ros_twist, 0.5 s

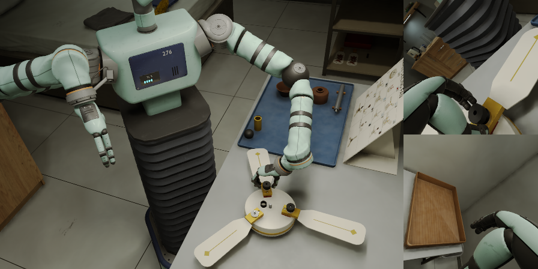R 471 -240 1336, 0 0 -100, 100 0 0, 81, tips 13 -10 103, 18 89 104, 3 90 105. L 421 220 903, 0 1 -100, 60 80 1, 35, tips 12 -16 104, 18 -63 105, 4 -63 105. Base. Camera 1167 -215 1938, -71 21 -67, 37 92 -10

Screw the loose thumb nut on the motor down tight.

right_twist: {linear: {x: -0.001, y: 0.002, z: 0.001}, angular: {x: 0.00, y: 0.00, z: 0.00}}
right_gripper: {position: 0.081}
right_thumb: {thumb_x: 0.000, thumb_y: 0.000, thumb_z: 0.000}
right_index: {index_x: 0.000, index_y: 0.000, index_z: 0.000}
right_middle: {middle_x: 0.000, middle_y: 0.000, middle_z: 0.000}
left_twist: {linear: {x: 0.000, y: 0.002, z: 0.000}, angular: {x: 0.01, y: -0.01, z: 1.91}}
left_gripper: {position: 0.035}
left_thumb: {thumb_x: 0.000, thumb_y: 0.000, thumb_z: 0.000}
left_index: {index_x: 0.000, index_y: 0.000, index_z: 0.000}
left_middle: {middle_x: 0.000, middle_y: 0.000, middle_z: 0.000}
cmd_vel: {linear: {x: 0.000, y: 0.000}, angular: {z: 0.000}}
